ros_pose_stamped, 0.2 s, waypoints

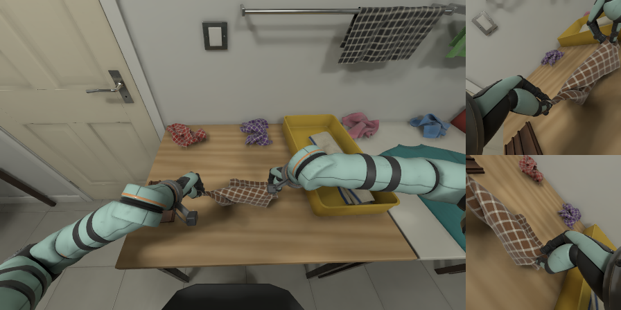R 410 -125 99, -21 4 -98, 97 15 -20, 0, tips 13 39 102, 18 48 106, 4 44 104. L 393 95 119, 11 -20 -97, -97 18 -15, 0, tips 15 -40 103, 19 -45 106, 4 -33 102. Base. Head 0 40. Camera 147 0 558, 67 0 -74, 0 -100 0
right_pose: {position: {x: 0.4103, y: -0.1252, z: 0.0992}, orientation: {x: -0.652, y: -0.751, z: 0.053, w: 0.092}}
right_gripper: {position: 0.0000}
right_thumb: {thumb_x: 0.0132, thumb_y: 0.0392, thumb_z: 0.1018}
right_index: {index_x: 0.0181, index_y: 0.0482, index_z: 0.1059}
right_middle: {middle_x: 0.0036, middle_y: 0.0440, middle_z: 0.1040}
left_pose: {position: {x: 0.3935, y: 0.0954, z: 0.1186}, orientation: {x: 0.631, y: -0.767, z: 0.115, w: 0.023}}
left_gripper: {position: 0.0000}
left_thumb: {thumb_x: 0.0145, thumb_y: -0.0404, thumb_z: 0.1027}
left_index: {index_x: 0.0186, index_y: -0.0453, index_z: 0.1064}
left_middle: {middle_x: 0.0040, middle_y: -0.0327, middle_z: 0.1023}
base: {forward: 0.0000, left: 0.0000, turn_left: 0.000}
head: {pan: -0.001, tilt: 0.701}

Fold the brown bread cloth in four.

right_pose: {position: {x: 0.4074, y: -0.1254, z: 0.0985}, orientation: {x: -0.651, y: -0.751, z: 0.056, w: 0.095}}
right_gripper: {position: 0.0003}
right_thumb: {thumb_x: 0.0166, thumb_y: 0.0627, thumb_z: 0.0873}
right_index: {index_x: 0.0161, index_y: 0.0240, index_z: 0.0936}
right_middle: {middle_x: 0.0041, middle_y: 0.0355, middle_z: 0.0991}
left_pose: {position: {x: 0.3910, y: 0.0959, z: 0.1177}, orientation: {x: 0.632, y: -0.767, z: 0.112, w: 0.024}}
left_gripper: {position: 0.0001}
left_thumb: {thumb_x: 0.0171, thumb_y: -0.0677, thumb_z: 0.0852}
left_index: {index_x: 0.0149, index_y: -0.0181, index_z: 0.0916}
left_middle: {middle_x: 0.0052, middle_y: -0.0267, middle_z: 0.0974}
base: {forward: 0.0000, left: -0.0003, turn_left: 0.000}
head: {pan: -0.001, tilt: 0.709}
